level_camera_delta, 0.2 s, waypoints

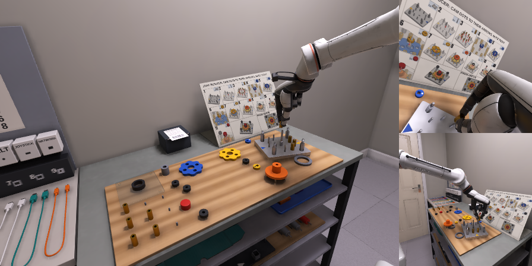R 314 333 795, -1 100 2, -2 -2 100, 0, tips 22 51 177, 23 80 178, 9 64 89, -14 60 80, -31 60 73. Base. Camera 1257, -3 42 91, 100 8 0

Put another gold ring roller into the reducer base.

R510525507501501499500t502514496i502487496m500500500r499500500l501500500 B500500500
